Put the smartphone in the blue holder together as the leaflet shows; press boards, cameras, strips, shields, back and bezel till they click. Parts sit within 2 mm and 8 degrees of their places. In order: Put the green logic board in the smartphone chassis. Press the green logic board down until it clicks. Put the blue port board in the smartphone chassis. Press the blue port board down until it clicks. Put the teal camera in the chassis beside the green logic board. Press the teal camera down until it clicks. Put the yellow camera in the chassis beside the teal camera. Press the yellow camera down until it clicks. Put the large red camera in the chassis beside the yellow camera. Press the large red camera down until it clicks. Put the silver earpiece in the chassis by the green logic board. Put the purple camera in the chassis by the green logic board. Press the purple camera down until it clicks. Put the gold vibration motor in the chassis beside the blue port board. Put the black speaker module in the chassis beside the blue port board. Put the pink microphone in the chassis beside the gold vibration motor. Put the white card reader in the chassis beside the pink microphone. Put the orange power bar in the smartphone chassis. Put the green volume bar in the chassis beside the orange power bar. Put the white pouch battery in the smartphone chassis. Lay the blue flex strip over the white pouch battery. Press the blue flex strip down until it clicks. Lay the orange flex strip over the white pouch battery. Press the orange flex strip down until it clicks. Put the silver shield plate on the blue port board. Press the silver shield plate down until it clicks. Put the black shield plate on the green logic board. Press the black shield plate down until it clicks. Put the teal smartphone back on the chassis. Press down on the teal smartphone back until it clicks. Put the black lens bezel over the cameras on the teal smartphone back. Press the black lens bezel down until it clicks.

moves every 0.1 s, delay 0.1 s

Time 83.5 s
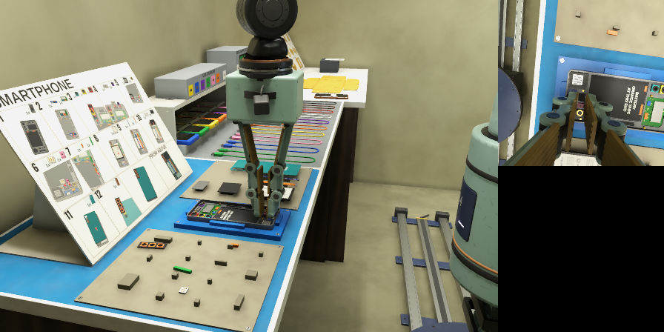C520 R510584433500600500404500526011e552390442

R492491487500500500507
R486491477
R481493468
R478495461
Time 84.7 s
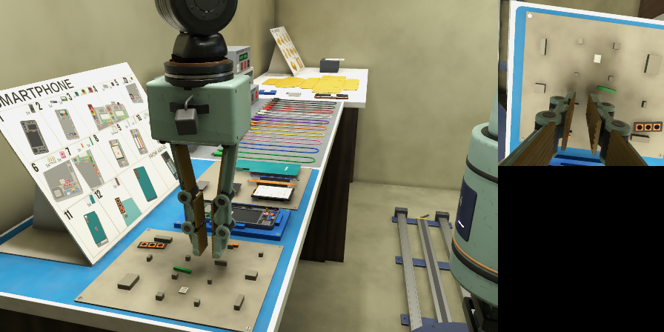C520 R486581392501600501404501527018e548400418

R485510475
R491511484
R495510491
R498507497
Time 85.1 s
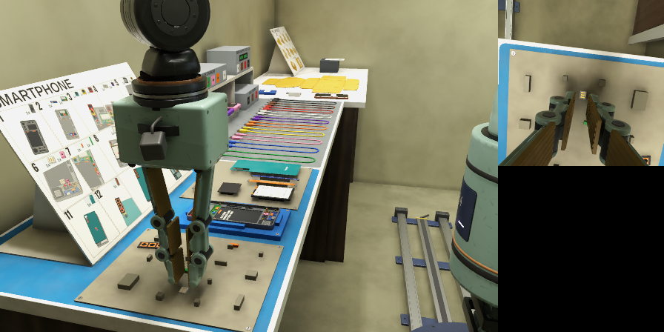C520 R480585381501600501404501528018e543406411

hold
hold
hold
hold
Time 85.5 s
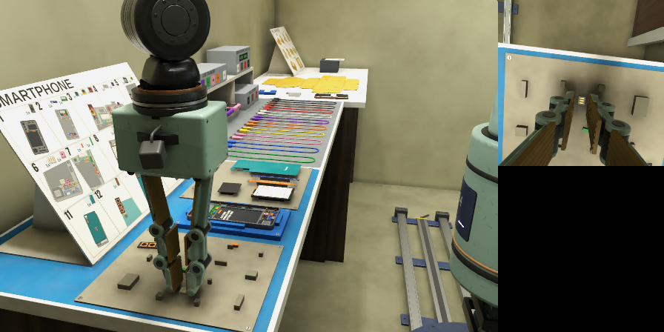C520 R480587380500600500404500528018e543407411

hold
R499502500
R499504500
R500505500
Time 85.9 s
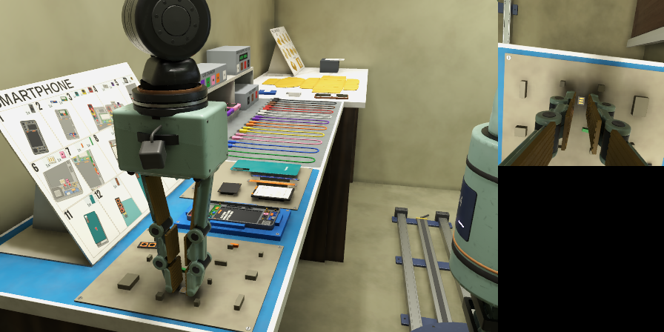C520 R479587380500600500404500528018e543407411

hold
hold
hold
R500501500500500500491
hold
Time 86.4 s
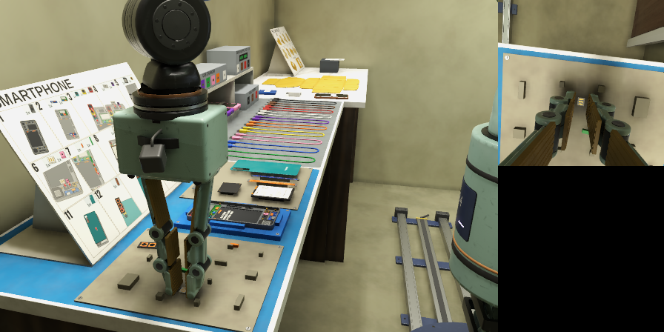C520 R479588380500600500404500528018e542408411

hold
hold
R500501500500500500497
hold
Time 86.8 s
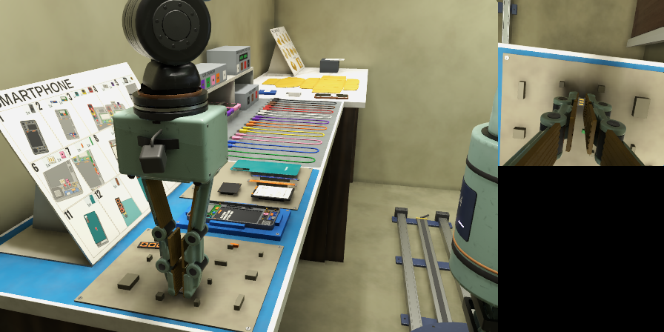C520 R479588380500600500404500528009e542408411

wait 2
R500499500
R501496501
R504490506
R508485513
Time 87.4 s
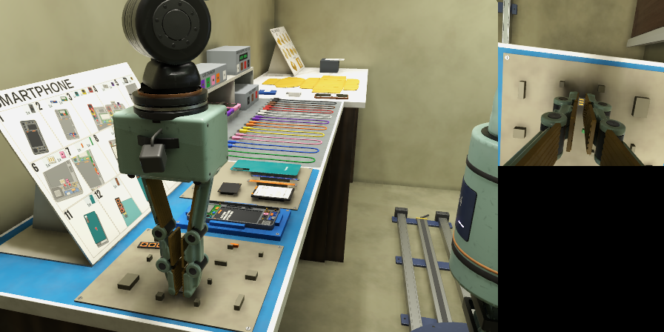C520 R480587380500600500404500528009e542407411

R515484525
R521487535
R525491543
R527494546
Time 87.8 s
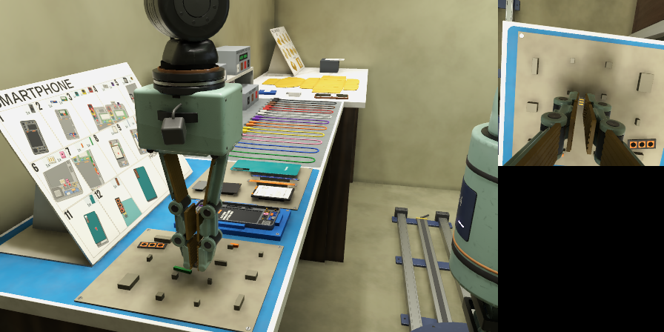C520 R485582389499600499404499528009e547400417

R528496547501499499500
R528497548
R527500548
R527502546
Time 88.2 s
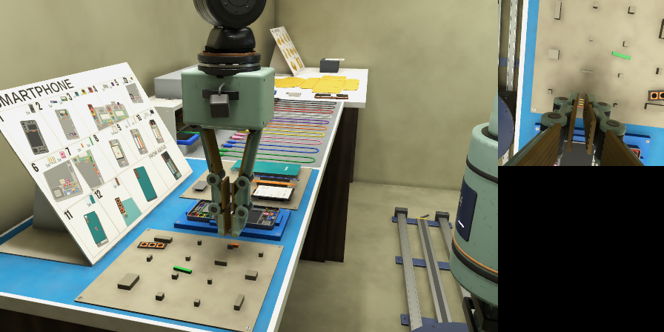C520 R497579409499600499404499527009e553392429

R525504541
R521505535
R515508527502499498500
R511510518
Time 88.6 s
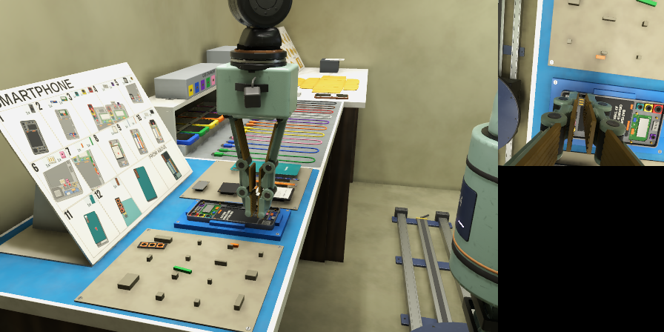C520 R507581427499600498404499527009e555388439

R505509509
R502506503
R500503500
hold
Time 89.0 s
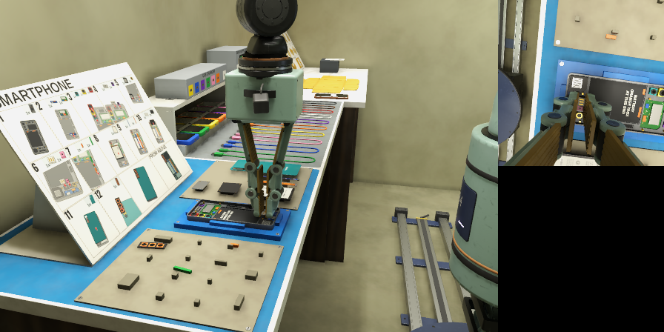C520 R510584432500600499404500526009e552390442

hold
hold
hold
R500500500500500500503
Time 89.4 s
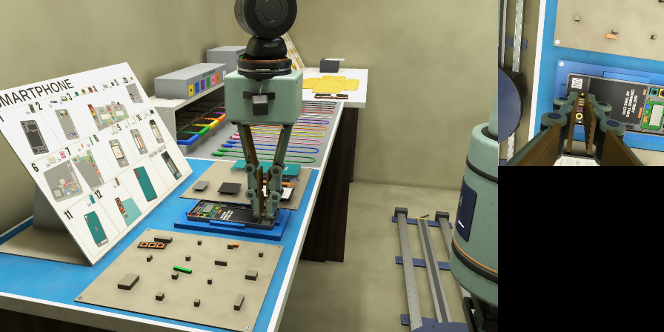C520 R510584432500600500403500526009e552390441

hold
hold
hold
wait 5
R500498500
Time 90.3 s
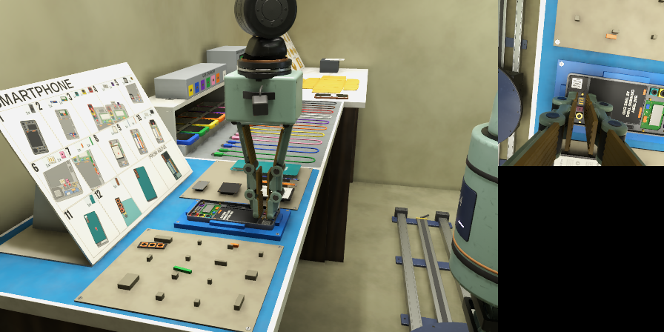C520 R510584432500600500404500526012e552390441

R500497499
R497493495500501500500
R493491490500502500510
R487491481500502500500
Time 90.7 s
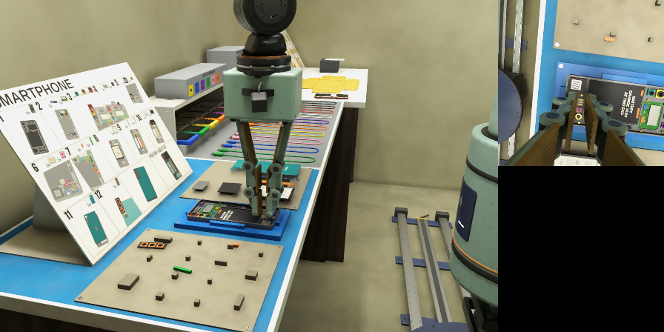C520 R509582430500600500404500527012e553389441

R483495474500503500500
R481501470500504500500
R481505471499504500500
R483509476499503501500
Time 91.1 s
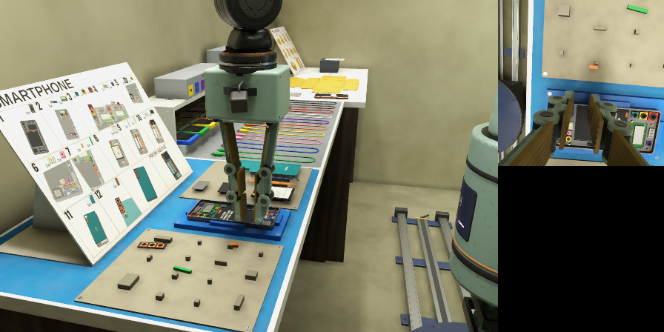C520 R502581419501600501405500532022e553390435

R488511482499502501500
R493511489
R496510494499501501500
R499507498
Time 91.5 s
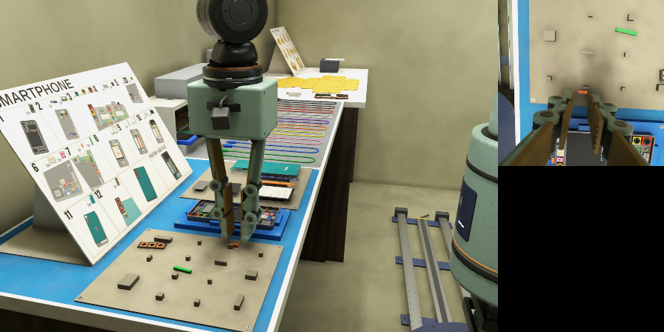C520 R497585413501600501406500534022e549395430

hold
hold
hold
hold
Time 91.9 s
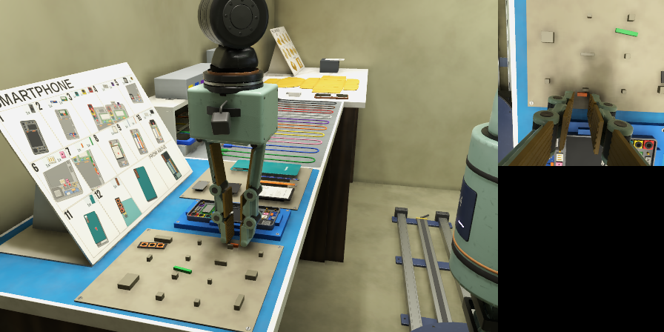C520 R497586412500600500406500535022e547396429

R499501500500496500500
R499502500500493500500
R499502500
R500502500500498500500
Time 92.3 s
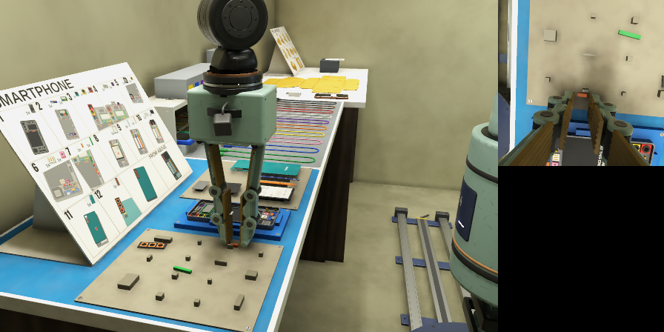C520 R497587412500600500404500529022e547396429

hold
R500501500500500500489
hold
hold
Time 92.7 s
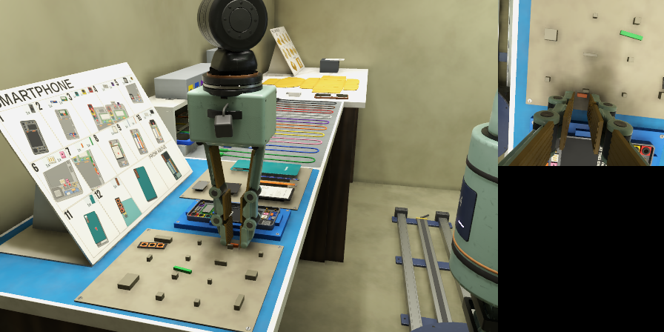C520 R497587412500600500404500529017e547397429

hold
hold
R500500500500500500497
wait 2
R500495500
R500489500500502500500
R501485503500513500500
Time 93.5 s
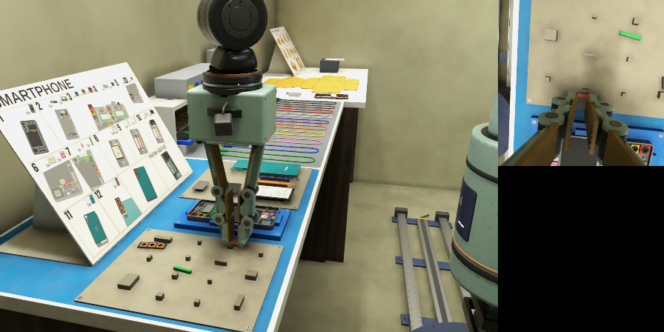C520 R497586412500600500404500529013e547396429

R501486507500525500500
R502489510500532500500
R502492510500535500500
R501495510500536499500
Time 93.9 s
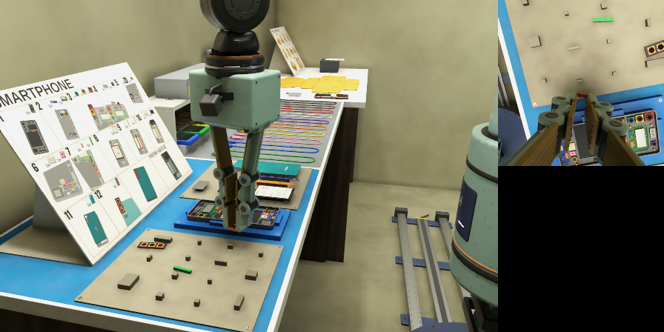C520 R498581415500600500421500561013e551392432

R501497510500536499500
R502497510500536500500
R503497510501536500500
R502498510501535500500
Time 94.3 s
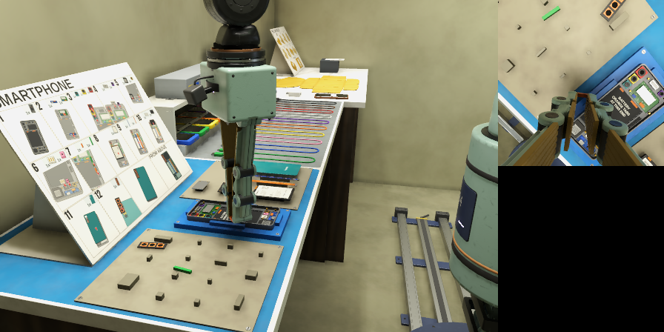C520 R499579420500600499463500593013e552391435

R501499510500536499500
R502499511500536500500
R502499511501536500500
R502499510501536500500
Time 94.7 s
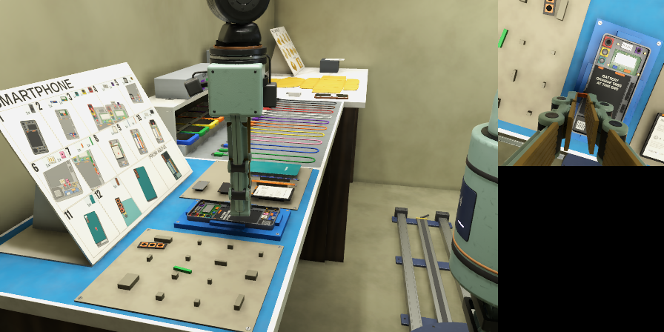C520 R499579424500600500515500599013e553390438

R501499509500536500500
R501500510500536500500
R502501510500536500500
R502502510500535499500
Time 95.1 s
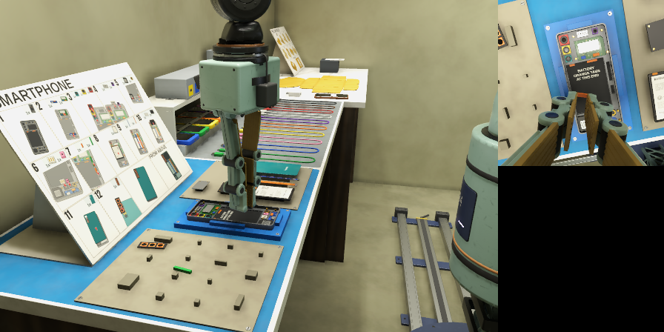C520 R500578428500600500563500577013e553389440

R502501510501535499500
R502501510501537500500
R502502510500537500500
R502503511500536500500
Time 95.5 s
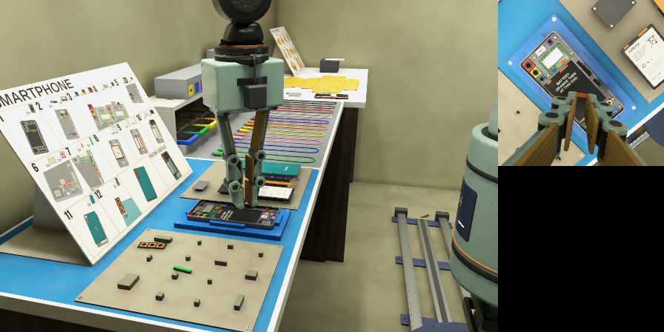C520 R501579432500600500594500535013e553389443

R501504511500536500500
R502507509501534500500
R501510508501530500500
R501510505500518500500
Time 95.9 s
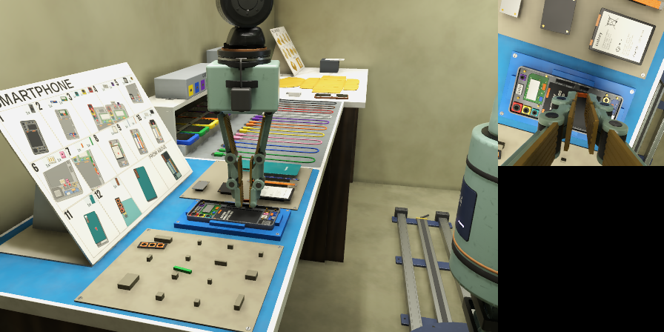C520 R501581437500600500599500484013e551390446

R501508502500507500500
hold
hold
hold
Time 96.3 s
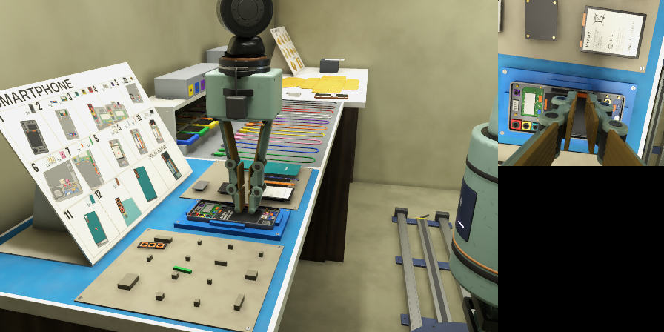C520 R502584437500600500596500473013e549392446

hold
hold
R500500501
hold
hold
